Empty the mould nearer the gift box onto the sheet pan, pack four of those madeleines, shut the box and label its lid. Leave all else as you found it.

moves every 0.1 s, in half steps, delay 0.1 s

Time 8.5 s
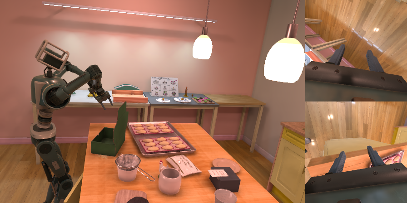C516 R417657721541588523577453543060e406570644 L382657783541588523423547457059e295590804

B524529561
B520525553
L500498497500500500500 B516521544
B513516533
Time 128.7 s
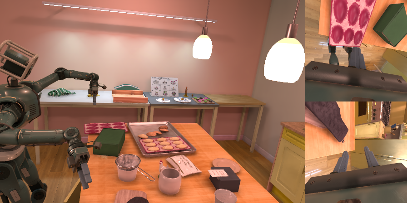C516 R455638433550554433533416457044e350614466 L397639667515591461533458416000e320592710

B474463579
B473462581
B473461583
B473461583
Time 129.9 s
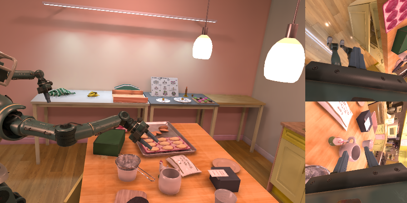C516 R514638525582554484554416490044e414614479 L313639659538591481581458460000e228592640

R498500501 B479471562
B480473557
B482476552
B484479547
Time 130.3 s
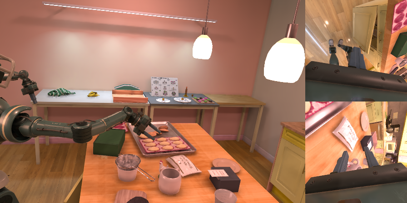C516 R517638554584554500554416500044e428614490 L295639648541591489587458475000e214592612

B486482540
B488485534
B491488527
B493491521
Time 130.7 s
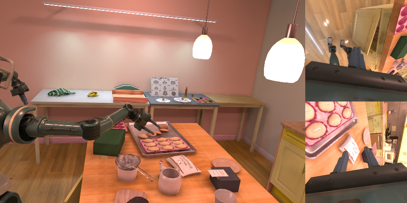C516 R516638572583554510554416506044e436614498 L284639639542591494590458486000e208592592

B495493514
B497497507
B499498502
B498496500
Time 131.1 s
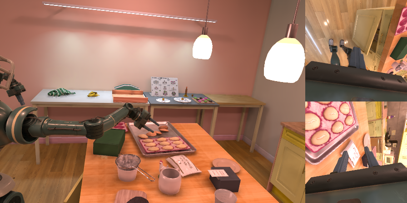C516 R516638577583554513554416508044e439614502 L282639636542591495590458489000e207592584

B494492499
B491488500
B489484500
B486480500
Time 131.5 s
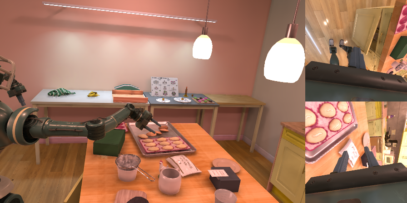C516 R519638574583554513554416508044e441614499 L285639633542591495590458489000e209592582

B484476500
B482473501
B480471501
B478469500
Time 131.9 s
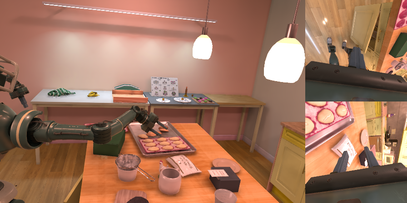C516 R528638565583554513554416508044e450614491 L294639623542591495590458489000e218592573

B477466500
B475464500
B475464500
B474463500
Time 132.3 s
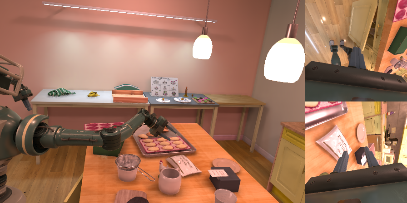C516 R542638552583554513554416508044e463614478 L307640610542591495590458489000e231592561

B474463501
B474463501
B475463500
B476464500
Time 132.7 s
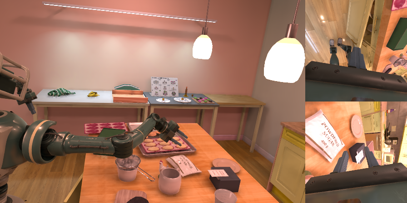C516 R556638538583554513554416509044e477614464 L321639596542591495590458489000e245592546

B476465500
B477467500
B479470500
B481472500
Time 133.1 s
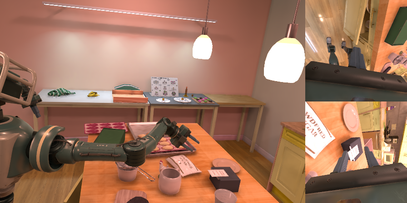C516 R569638525583554513554416508044e491614451 L335639583542591495590458489000e258592533

B483475500
B485479500
B488482501
B490485501
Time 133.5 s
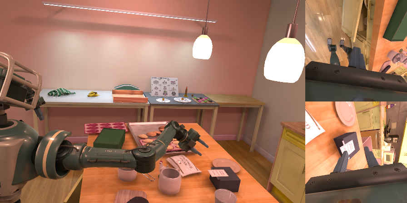C516 R578638516583555513554416508044e500614441 L344639574542591495590458489000e268592524

B493489500
B495494499
hold
hold
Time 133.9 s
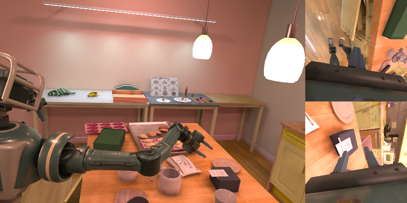C516 R582639513583555513554416509044e505614437 L347639571542591495590458489000e272592519

hold
hold
hold
hold
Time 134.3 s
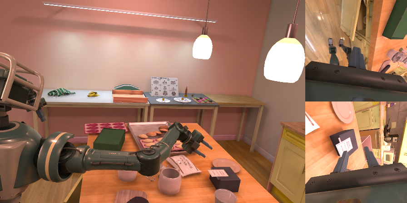C516 R581638513583554513554416509044e505614437 L347639571542591495590458489000e272592519

hold
R498542490500500497497
R497584478
R502598474500500497500
R507588478
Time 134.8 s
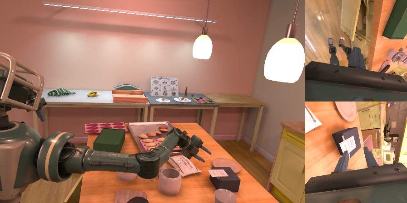C516 R581647511584553513553415508041e504617434 L347639571542591495590458489000e272592519

R517558490
R530532498
R537516503
R535510505
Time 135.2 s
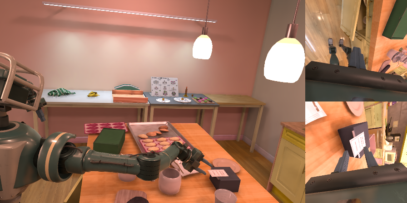C516 R585661508584553513552415508041e505618435 L347639571542591495590458489000e272592519

R520504503502500499500
R506502501
hold
R500498500500500500496
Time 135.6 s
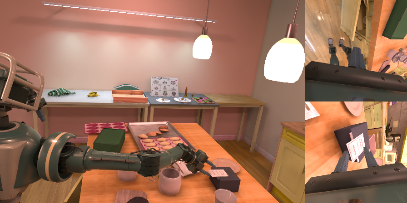C516 R590663509584552513552415508041e505617439 L347639571542591495590458489000e272592519

hold
R500500500500500500496
hold
R500500500500500500496
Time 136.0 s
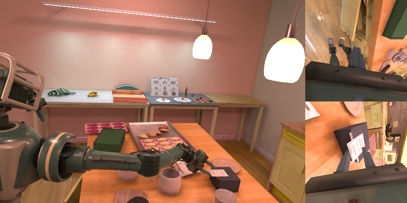C516 R590662509584552513552415508033e505617439 L347639571542591495590458489000e272592519

hold
R500500500500500500496
hold
R500500500500500500496
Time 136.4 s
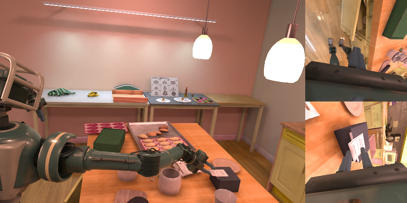C516 R590663509584552513552415508025e505617439 L347639571542591495590458489000e272592519

hold
R500500500500500500496
hold
R500500500500500500496
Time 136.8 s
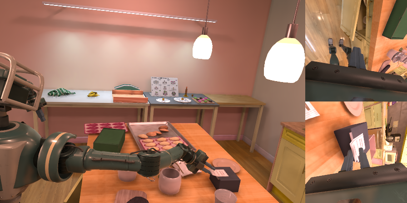C516 R590663509584552513552415508017e505617439 L347639571542591495590458489000e272592519

hold
R500500500500500500496
hold
R500500500500500500497
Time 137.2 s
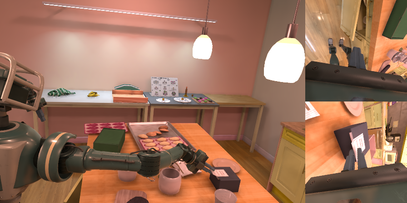C516 R590663509584552513552415508008e505617439 L347639571542591495590458489000e272592519

hold
hold
hold
R500498500
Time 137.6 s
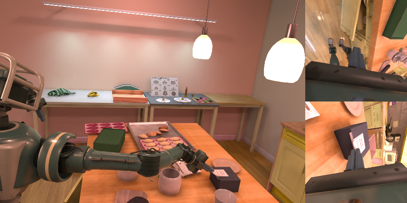C516 R590663509584552513552415508000e505617439 L347639571542591495590458489000e272592519

R497484500
R496466501498500501500
R490444500498500504500
R487426499499500508500
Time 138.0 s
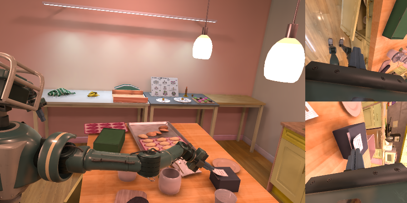C516 R589659509584553513552415508000e505617438 L347639571542591495590458489000e272592519

R486416498498500511500
R486418498498500511500
R492450499
R498484501500500503500
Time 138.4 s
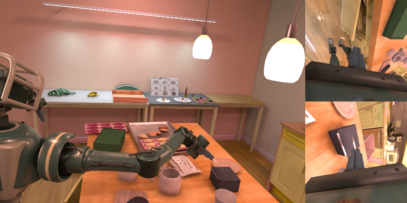C516 R586641508580559513558419509000e505615436 L347639571542591495590458489000e272592519

hold
hold
hold
hold
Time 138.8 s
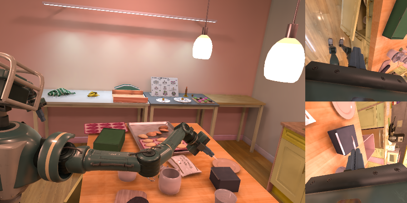C516 R586639508579560513559420509000e505615436 L347639571542591495590458489000e272592519

R455496512500492500500 L545506508500506500500
R410490525500484500500 L591514514500512500500
R396488529500482500500 L609518516500514500500
R397488531498484501500 L606516515500514500500
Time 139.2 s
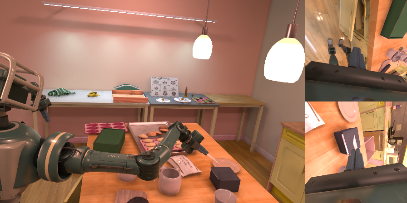C516 R576638511578560517558420513000e504617432 L356641573542591493589458485000e280592524

R394488531500484503500 L605514514500514500500
R393488529500482503500 L605514514500512500500
R396488529498482501500 L606516515502512499500
R396490529498482501500 L598516514502512499500
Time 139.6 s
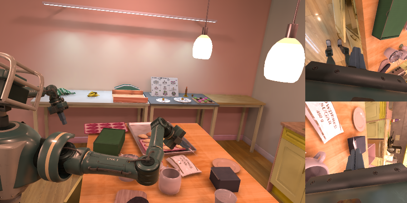C516 R553635517575560527556420521000e504618428 L380644576540591488588458476000e302594532

R394490531500482503500 L559510510500508500500
R391490530500482503500 L520502503
R389488530500482500500
R391490530500482500500
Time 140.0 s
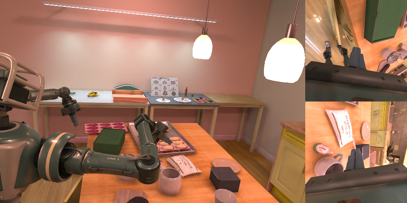C516 R530633523570561536554421529000e504617431 L394646578539591486586458471000e317598534

R396492529500482503500e501472536 Le497500500
R396494529500482503500
R391490530498482501500
R390494528498482501500
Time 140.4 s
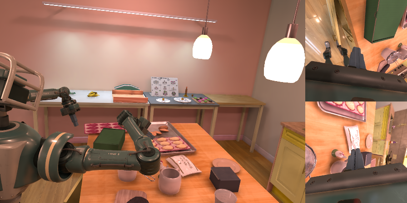C516 R507631529565561546550421536000e504612438 L394646578540591486586458471000e317598534

R393496529500482503500
R394496531500482503500e485454565
R396496529498482501500e478452569
R393496529500482500500e475456572 Le500494497
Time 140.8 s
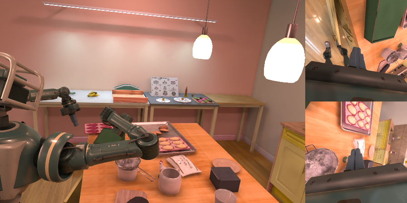C516 R483630535557562553545422543000e502603451 L394646578540591486586458471000e317598534

R393496529500482500500e469458574
R395496528500482503500e460460575
R395496528500482503500
R393496529498482501500
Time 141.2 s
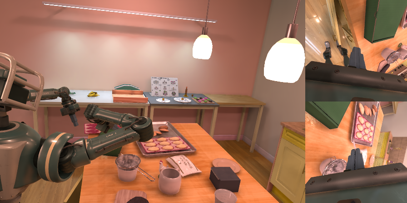C516 R459629541550563560539422549000e495593468 L393646578540591486586458471000e317597534

R393498529498482501500
R395498528500482500500e440472567
R395496528501482502500e438474561
R392496527500482503500e432480560
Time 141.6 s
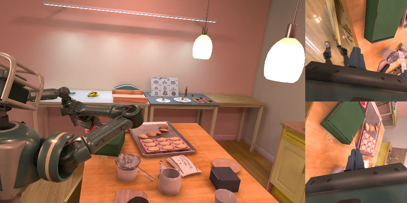C516 R435629547541563566532423554000e483587484 L393646578540591486586458471000e317597534

R392496527498482501500e430484557
R395496528500482500500e428488551
R392496527501482502500e426490545
R400496524500482503500
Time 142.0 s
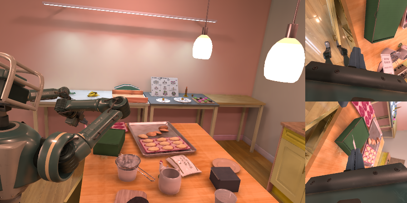C516 R411628553531564570525423559000e467583496 L393646578540591486586458471000e317597534

R440498515
R482500505500496500500
R500500500
hold
